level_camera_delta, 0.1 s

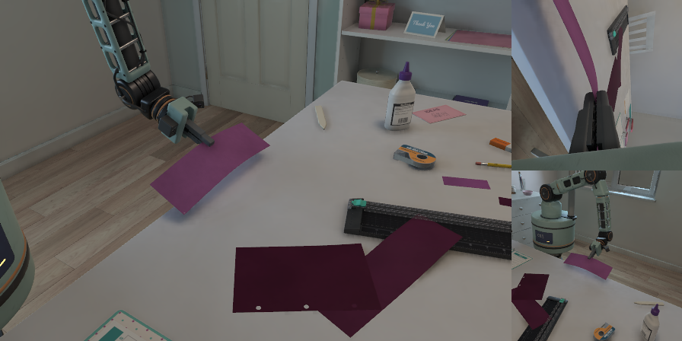R -96 433 787, 76 42 -49, 36 -91 -23, 1. Camera 511, -1 53 85, 100 3 0

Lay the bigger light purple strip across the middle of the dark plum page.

R502500497500499500499
